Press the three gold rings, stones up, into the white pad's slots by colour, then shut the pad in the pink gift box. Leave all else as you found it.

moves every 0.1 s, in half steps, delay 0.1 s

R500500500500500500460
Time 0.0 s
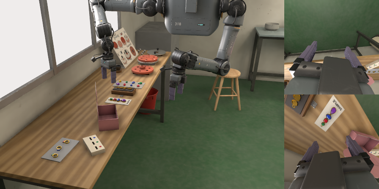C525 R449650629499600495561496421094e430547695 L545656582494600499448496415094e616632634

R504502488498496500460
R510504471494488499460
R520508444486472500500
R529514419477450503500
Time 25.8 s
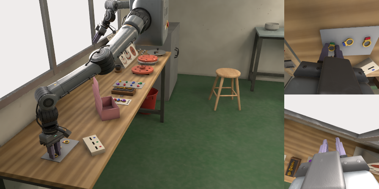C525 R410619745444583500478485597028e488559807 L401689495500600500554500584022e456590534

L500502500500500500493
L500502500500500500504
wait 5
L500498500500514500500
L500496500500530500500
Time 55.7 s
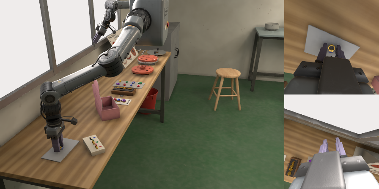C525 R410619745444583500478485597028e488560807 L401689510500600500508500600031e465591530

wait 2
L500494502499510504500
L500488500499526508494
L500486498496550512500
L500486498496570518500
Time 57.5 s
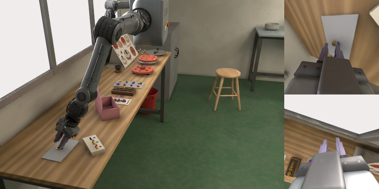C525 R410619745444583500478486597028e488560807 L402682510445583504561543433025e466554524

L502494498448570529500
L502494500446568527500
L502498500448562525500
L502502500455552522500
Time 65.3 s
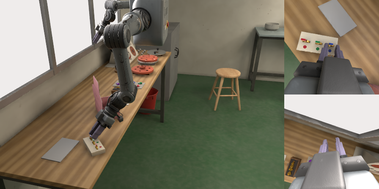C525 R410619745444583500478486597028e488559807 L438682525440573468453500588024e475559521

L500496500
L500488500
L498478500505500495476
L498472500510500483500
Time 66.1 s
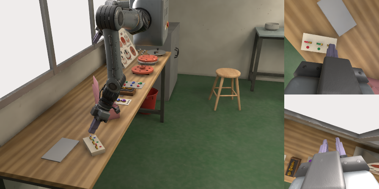C525 R410619745444583500478485597028e488560807 L437676525462590481454499589000e465535528

L497500494528498445500
L499504496522498457500
L500512500514500472500
L500522500506500487500
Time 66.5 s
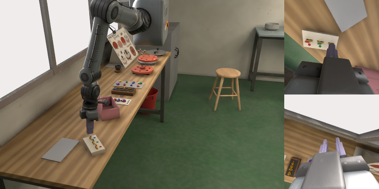C525 R410619745444583500478485597028e488560807 L436677524496600499453500588000e462536529

L500528500
L500528500e497528494
L502530502
hold
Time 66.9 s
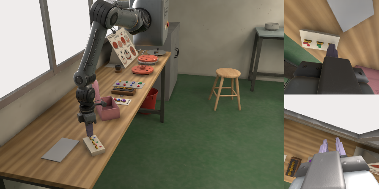C525 R410619745444583500478486597028e488559807 L436679524500600500453500588000e462538528

L502522502
L502506502
L504490497
L510478483
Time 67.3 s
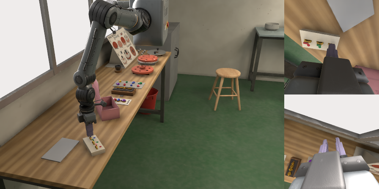C525 R410619745444583500478485597028e488560807 L436679524500600500453500588000e462537529

L517476462
L528488445
L535502438
L535510438
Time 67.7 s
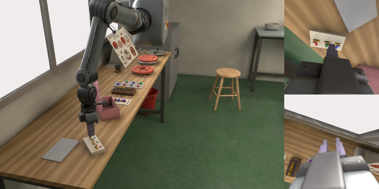C525 R410619745444583500478486597028e488560807 L441676514500600500453500588000e463534529

L527516451
L516522472
L508528487
L503528496
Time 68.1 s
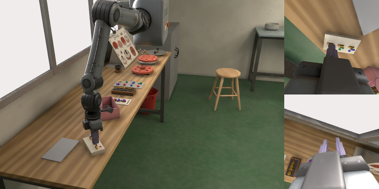C525 R410619745444583500478486597028e488560807 L446679506500600500453500588000e465538527

L502532500
hold
L502522500
L502504500e492502503
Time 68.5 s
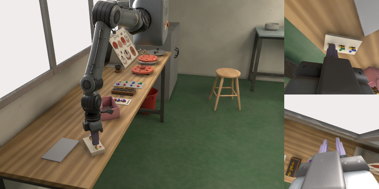C525 R410620745444583500478486597028e488560807 L446679505500600501453499588000e465539527

L499490506
L491480521
L480480532
L476498541
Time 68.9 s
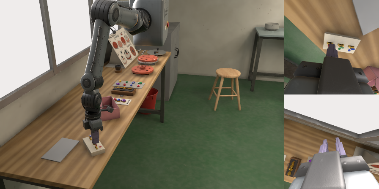C525 R410619745444583500478486597028e488560807 L445677508500600500453500588000e463535529

L481516538
L491528521
L497530508
L500528502
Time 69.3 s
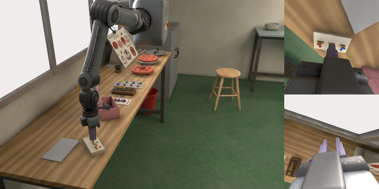C525 R410619745444583500478486597028e488559807 L441679514500600500453500588000e463538528

L500532502
L500528502
L499516504
L499498504
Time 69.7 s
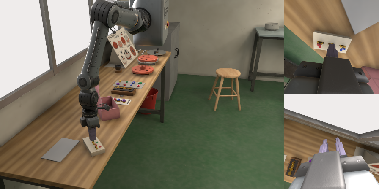C525 R410620745444583500478486597028e488560807 L441679514500600500453500588000e463538528

L500482502
L500472500e492472511
L500478498e493480509
L500490498e495490505
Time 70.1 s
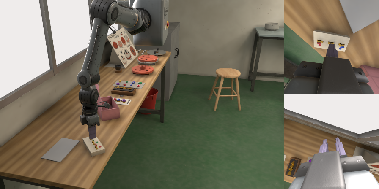C525 R410619745444583500478486597028e488560807 L441675515500600500453500588000e462533530

hold
hold
hold
L500488500
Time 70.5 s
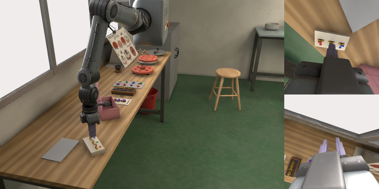C525 R410619745444583500478485597028e488560807 L441675515500600500453500588000e462533530

L500474500
L500460500
L498452500
L500458500502500500500
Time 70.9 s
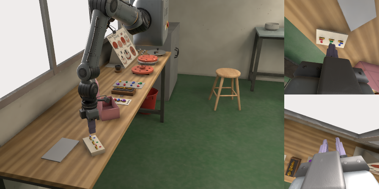C525 R410619745444583500478486597028e488560807 L441667515500600500453500588000e462525533

L500470500
L502484500
hold
hold
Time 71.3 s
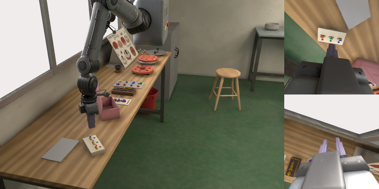C525 R410619745444583500478485597028e488560807 L441662515499600501453499588000e463522535

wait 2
B499500501
B490500510
B475501526
B461501541
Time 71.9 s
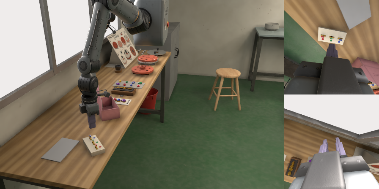C525 R410619743444583499476485596028e488560805 L446662513499600501451499587000e472522532

B454501549
B455500548
B464500538
B479500522
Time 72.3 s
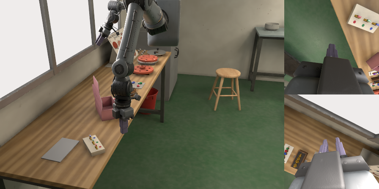C525 R420619724445583491463486592028e487560797 L489662501500600500439499579000e510522525

B490501511
B486504517
B471507533
B458509546
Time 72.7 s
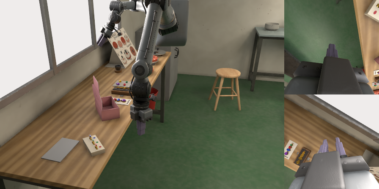C525 R422618717445583488458485589028e486560792 L504662499499600501434499575000e527522522

B454509550
B459508544
B472506531
B487503515
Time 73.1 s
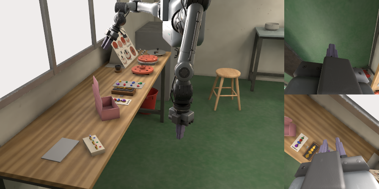C525 R436620697448583480446486583028e487560781 L548662492499600500425499566000e562522518

B490504512
B480509523
B466514539
B457517548
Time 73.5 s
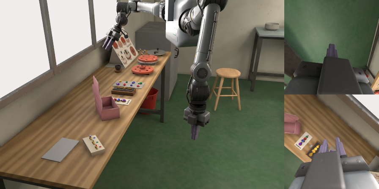C525 R440619688449583477441485579028e488560773 L564662490499600500421499561000e582522517

B458517548
B467513538
B481507521
hold
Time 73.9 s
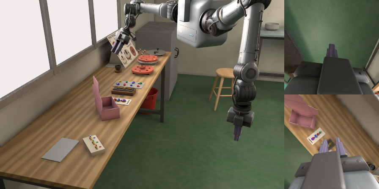C525 R457620668453583471431486571028e490560761 L605662489499600500413499550000e613522518

hold
hold
hold
hold
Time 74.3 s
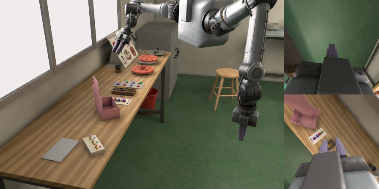C525 R456619669452583470431485571028e490560762 L605662489499600500413499550000e612522518

hold
hold
hold
L482496502498500502528
